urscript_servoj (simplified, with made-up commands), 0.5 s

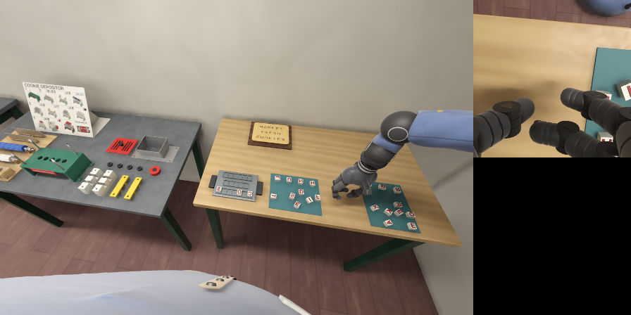R joints 100 44 -123 116 -63 -4 57, 650 -258 89, -1 1 -100, -20 98 1, 12, tips 0 -30 177, 15 18 178, -15 -11 160. Torso joints 868. Base. Camera 130 19 799, 60 22 -77, 34 -94 -1
servoj([1.7438, 0.7711, -2.1542, 2.0176, -1.0945, -0.0746, 0.9879])
rq_move(236)
set_thumb([0.000, -0.030, 0.177])
set_index([0.015, 0.018, 0.178])
set_middle([-0.015, -0.011, 0.160])
set_torso([0.868])
set_base([0.000, 0.000, 0.0000])

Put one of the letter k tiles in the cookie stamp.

servoj([1.7215, 0.9417, -2.1450, 1.8911, -1.1168, -0.0468, 0.6024])
rq_move(235)
set_thumb([0.000, -0.031, 0.177])
set_torso([0.865])
set_base([0.000, 0.000, 0.0001])
